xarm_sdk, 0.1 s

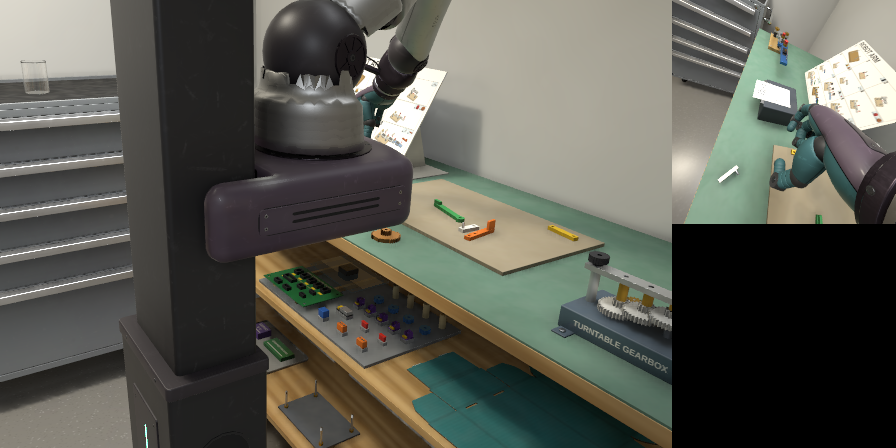R 442 437 997, -17 10 -98, 29 95 5, 29, tips 15 16 107, 16 78 107, 6 43 74, -10 40 66, -21 39 60. Base. Camera -321 -604 1301, 53 77 -36, 83 -56 4
arm.set_servo_cartesian([442.3, 437.4, 996.7, 177.3, -11.0, 163.4])
arm.set_gripper_position(261)
arm.move_thumb(15.5, 16.1, 107.2)
arm.move_index(16.4, 77.8, 107.1)
arm.move_middle(6.0, 43.3, 74.2)
arm.move_ring(-10.0, 40.5, 66.1)
arm.move_little(-21.3, 39.0, 59.7)
base.move(0.0, 0.0, 0.0)

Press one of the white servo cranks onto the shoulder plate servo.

arm.set_servo_cartesian([400.8, 424.7, 968.2, 177.2, -15.8, 155.9])
arm.set_gripper_position(262)
arm.move_thumb(15.3, 15.8, 107.1)
arm.move_index(16.4, 77.9, 107.1)
arm.move_middle(6.5, 43.4, 74.7)
arm.move_little(-20.7, 39.1, 60.0)
